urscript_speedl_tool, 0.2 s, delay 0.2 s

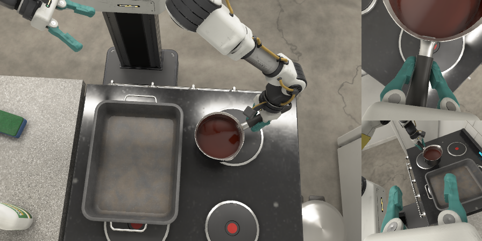R -200 613 388, 80 56 -21, -21 -6 -98, 72. L 214 928 281, -29 91 -30, -32 20 92, 18. Camera 1956, 0 96 30, 100 0 0

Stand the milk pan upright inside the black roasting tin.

speedl(in_tool([0.000, 0.002, 0.001, 0.00, 0.00, 0.00]), a=5) # right
rq_move(0) # right
speedl(in_tool([0.211, 0.064, 0.018, 0.19, -0.08, -0.44]), a=5) # left
rq_move(255) # left
